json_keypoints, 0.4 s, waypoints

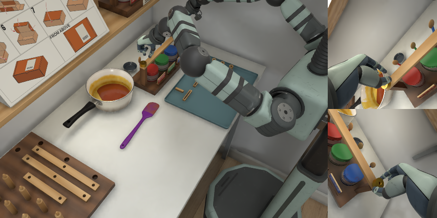R 685 -75 151, -1 0 -100, 90 43 -1, 12, tips 13 23 104, 13 57 105, 6 38 53, -8 36 47. L 645 178 172, 0 0 -100, -98 -18 0, 5, tips 13 -27 105, 13 -52 106, 5 -37 62, -8 -34 56. Base. Camera -48 888 971, 42 -50 -76, -74 -67 3
{"right": {"points": [686.5, -74.8, 271.2, 671.0, -81.4, 151.3, 699.7, -67.6, 151.1], "thumb": [13.0, 23.0, 104.3], "index": [13.0, 57.1, 105.0], "middle": [5.5, 37.9, 52.9], "ring": [-8.4, 35.8, 47.3]}, "left": {"points": [644.1, 178.1, 292.2, 632.2, 176.2, 172.2, 656.8, 180.8, 172.3], "thumb": [12.7, -26.7, 104.6], "index": [12.9, -51.7, 105.8], "middle": [4.8, -37.0, 62.0], "ring": [-8.4, -33.8, 56.0]}, "base": [0.0, 0.0, 0.000]}

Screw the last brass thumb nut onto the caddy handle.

{"right": {"points": [686.4, -72.9, 270.2, 676.1, -77.0, 150.3, 694.1, -68.3, 150.2], "thumb": [13.8, 31.4, 102.3], "index": [14.0, 46.4, 102.8], "middle": [5.5, 37.9, 52.8]}, "left": {"points": [644.1, 178.3, 292.3, 632.3, 176.4, 172.3, 656.6, 181.0, 172.4], "thumb": [12.8, -26.9, 105.1], "index": [12.8, -51.6, 105.8], "middle": [4.7, -37.1, 62.1], "ring": [-8.4, -34.6, 55.5]}}
